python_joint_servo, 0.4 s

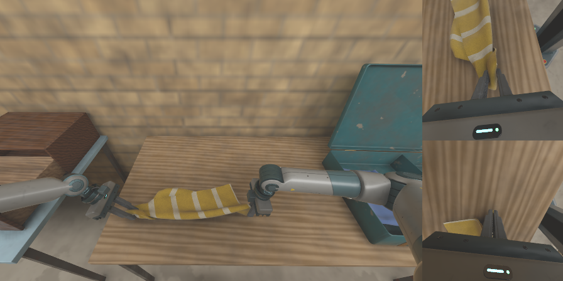R joints 59 44 -90 123 -119 79 -10, 440 -168 33, 0 9 -100, -100 -1 0, 3. L joints 67 73 -104 110 101 -42 -67, 438 334 31, 0 -50 -86, -100 0 0, 23. Torso joints 773. Base. Head 0 42. Camera 138 1 725, 74 0 -67, 0 -100 0
right.servo_j([1.035, 0.776, -1.568, 2.150, -2.082, 1.381, -0.182])
right.gripper.move(0.003)
left.servo_j([1.166, 1.270, -1.817, 1.925, 1.763, -0.732, -1.170])
left.gripper.move(0.023)
torso.move(0.773)
base.move(0.000, 0.000, 0.000)
head.move(0.000, 0.732)

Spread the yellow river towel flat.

right.servo_j([1.028, 0.789, -1.565, 2.163, -2.101, 1.365, -0.182])
right.gripper.move(0.000)
left.servo_j([1.175, 1.280, -1.811, 1.932, 1.770, -0.745, -1.172])
left.gripper.move(0.034)
head.move(0.001, 0.734)
